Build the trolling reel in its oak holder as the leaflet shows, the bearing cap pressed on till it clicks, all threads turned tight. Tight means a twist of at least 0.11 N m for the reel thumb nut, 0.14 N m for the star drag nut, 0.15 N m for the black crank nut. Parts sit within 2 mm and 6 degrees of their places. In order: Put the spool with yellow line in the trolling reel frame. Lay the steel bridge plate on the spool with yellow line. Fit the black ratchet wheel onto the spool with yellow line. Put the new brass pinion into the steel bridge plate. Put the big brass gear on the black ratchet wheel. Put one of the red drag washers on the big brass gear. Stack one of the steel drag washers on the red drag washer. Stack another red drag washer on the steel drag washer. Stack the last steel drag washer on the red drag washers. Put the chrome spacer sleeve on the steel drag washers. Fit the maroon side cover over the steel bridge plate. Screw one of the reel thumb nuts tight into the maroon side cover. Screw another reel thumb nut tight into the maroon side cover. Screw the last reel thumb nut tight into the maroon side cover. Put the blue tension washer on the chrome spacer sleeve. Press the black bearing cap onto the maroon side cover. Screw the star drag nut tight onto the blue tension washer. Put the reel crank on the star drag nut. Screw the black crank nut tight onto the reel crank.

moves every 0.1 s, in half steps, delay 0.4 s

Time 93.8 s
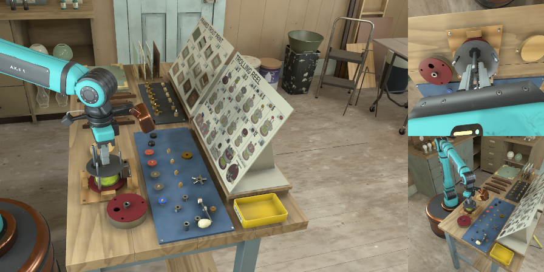C533 R434663467500600500458500591020

R499458501
R504442504500490500500
R514442509500476500500
R539454526500456500500
R563472541500440500522
R590494560500428500500
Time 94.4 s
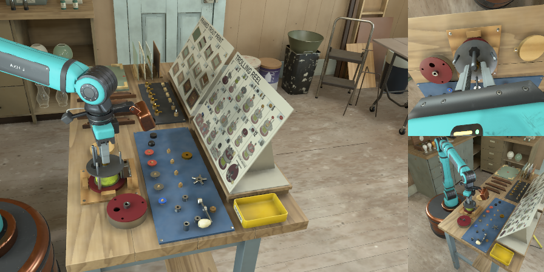C533 R434661467500600500458500591023

R607510568500424500500
R614524573501424499500
R614532573501426499500
R613540574501428499500
R611544573501430499500
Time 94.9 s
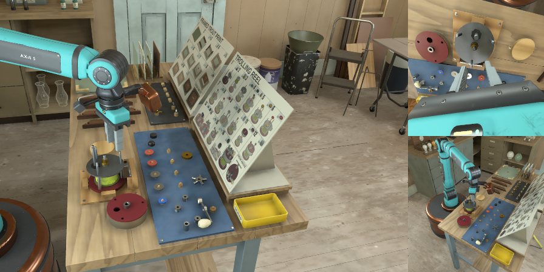C533 R444652473500600500432500574045

R611550573501432499500
R609554570501434499500
R603558567500438500500
R594560561500442500500
R573552548500454500500
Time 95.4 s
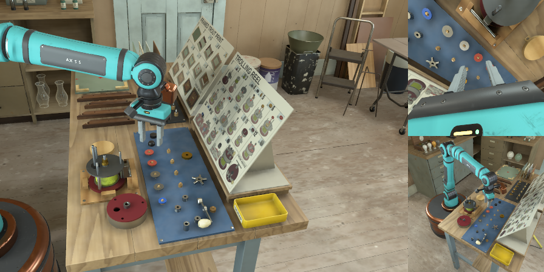C533 R468660488500600500404500528045

R552540536501466499500
R527522519501480499500
hold
hold
hold
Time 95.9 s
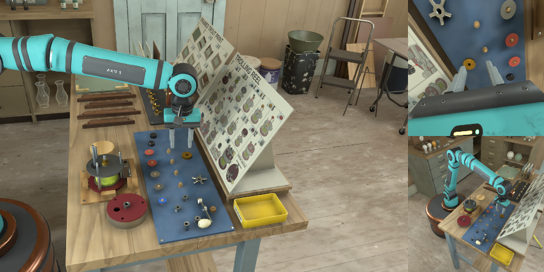C533 R490672502499600500401499483045

R497508500
R497520500
R497528500
R497528500
R497524500
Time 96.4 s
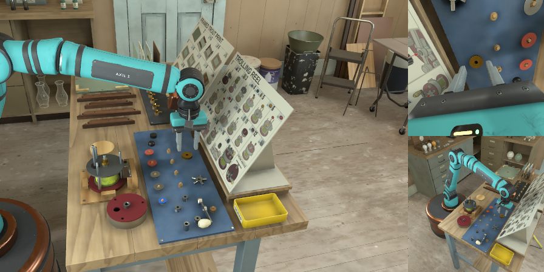C533 R493675504500600500403500475045

R496522501
R497514500
hold
hold
hold
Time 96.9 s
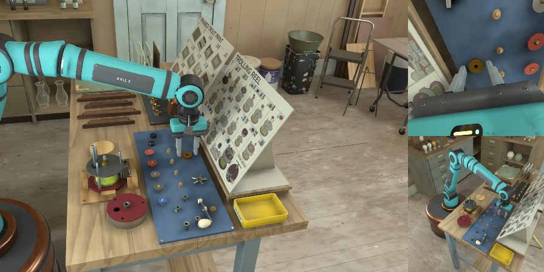C533 R493681504500600500403500475045

hold
R497496500500500500460
R497496500500500500460
R497496500500500500460
R499498501499500499490
R496488501499502499490
